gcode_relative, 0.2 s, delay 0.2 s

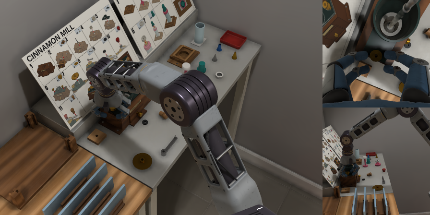R 919 -166 77, 10 -18 -98, -88 -47 0, 32, tips 18 -24 131, 18 24 131, -18 24 131, -18 -23 130. Camera 252 534 1194, 36 -55 -75, -83 -55 1

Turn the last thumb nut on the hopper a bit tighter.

G91 G1 X0.3 Y-2.1 Z28.4 A0.4 B3.5 C14.3 S31.8
